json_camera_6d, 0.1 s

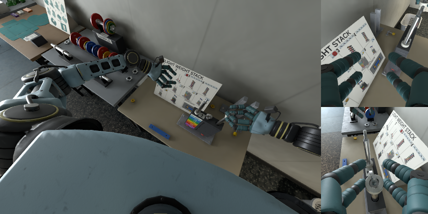R 306 28 466, -62 -32 72, 70 -63 32, 25, tips 19 -20 131, 19 21 131, -19 20 131, -19 -21 131. L 61 -145 570, 85 30 43, -9 89 -44, 42, tips 19 29 131, 19 -29 131, -19 -29 131, -19 29 131. Base. Camera 784, 0 -44 -90
{"right": {"position": [0.306, 0.028, 0.466], "rotation": [-0.353, -0.704, -0.616, 0.703, -0.634, 0.321], "gripper": 0.025, "thumb": [0.019, -0.020, 0.131], "index": [0.019, 0.021, 0.131], "middle": [-0.019, 0.020, 0.131], "ring": [-0.019, -0.021, 0.131]}, "left": {"position": [0.061, -0.145, 0.570], "rotation": [0.511, -0.338, -0.790, -0.089, 0.893, -0.440], "gripper": 0.042, "thumb": [0.019, 0.029, 0.131], "index": [0.019, -0.029, 0.131], "middle": [-0.019, -0.029, 0.131], "ring": [-0.019, 0.029, 0.131]}, "base": [0.000, 0.000, 0.000]}

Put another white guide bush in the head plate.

{"right": {"position": [0.307, 0.049, 0.509], "rotation": [-0.354, -0.704, -0.615, 0.704, -0.634, 0.320], "gripper": 0.025, "thumb": [0.019, -0.020, 0.131], "index": [0.019, 0.021, 0.132], "middle": [-0.019, 0.013, 0.128], "ring": [-0.019, -0.013, 0.128]}, "left": {"position": [0.061, -0.145, 0.570], "rotation": [0.511, -0.339, -0.790, -0.089, 0.893, -0.441], "gripper": 0.042, "thumb": [0.019, 0.029, 0.131], "index": [0.019, -0.029, 0.131], "middle": [-0.019, -0.029, 0.131], "ring": [-0.019, 0.029, 0.131]}, "base": [0.000, 0.000, 0.001]}
